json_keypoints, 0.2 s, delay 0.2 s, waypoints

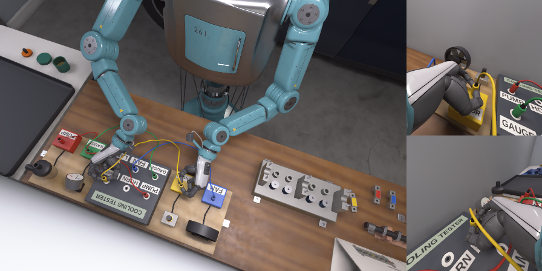R 633 -191 62, 70 26 -66, 38 -93 3, 4, tips 18 33 106, 18 59 108, 7 45 63. L 562 54 63, 53 -60 -60, -76 -65 -2, 3, tips 18 -33 106, 18 -58 109, 7 -45 63. Base. Camera 716 159 927, -38 -11 -92, -35 94 4
{"right": {"points": [548.7, -223.1, 141.1, 628.7, -180.4, 61.6, 637.6, -202.4, 62.4], "thumb": [18.3, 33.3, 106.0], "index": [18.2, 59.0, 107.7], "middle": [6.6, 45.3, 62.7]}, "left": {"points": [498.3, 125.4, 135.3, 552.8, 46.1, 62.7, 570.6, 61.2, 63.3], "thumb": [18.1, -33.2, 106.4], "index": [18.2, -58.3, 108.5], "middle": [6.7, -44.7, 62.6]}, "base": [0.0, 0.0, 0.000]}

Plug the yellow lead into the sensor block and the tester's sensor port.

{"right": {"points": [550.1, -223.0, 140.5, 629.3, -181.4, 59.8, 637.0, -199.9, 60.4], "thumb": [18.8, 42.8, 101.5], "index": [20.7, 48.5, 102.3], "middle": [6.6, 45.4, 62.7]}, "left": {"points": [498.1, 125.4, 132.9, 553.4, 47.6, 59.5, 568.6, 60.5, 59.9], "thumb": [18.6, -45.7, 100.4], "index": [20.7, -45.4, 101.5], "middle": [6.7, -44.7, 62.5]}, "base": [0.2, 0.4, 0.000]}
